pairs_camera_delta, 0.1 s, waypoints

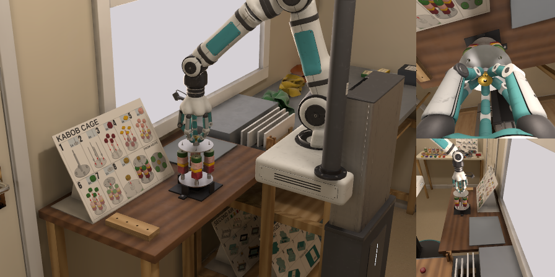R -41 -7 2135, 0 91 40, 98 8 -17, 22, tips 0 -20 147, 18 -6 146, 11 15 146, -11 15 147, -19 -7 147. Base. Camera 1918, 0 -91 -41

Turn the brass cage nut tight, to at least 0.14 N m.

position x=+1 y=+0 z=-1 rotation rx=+0.0 ry=-0.6 rz=-0.3 grip=-14 thumb thumb_x=+0 thumb_y=+2 thumb_z=-1 index index_x=-3 index_y=+1 index_z=-1 middle middle_x=-2 middle_y=-2 middle_z=-1 ring ring_x=+2 ring_y=-3 ring_z=-1 little little_x=+3 little_y=+1 little_z=-1 | base forward=+0 left=+0 turn_left=+0.0
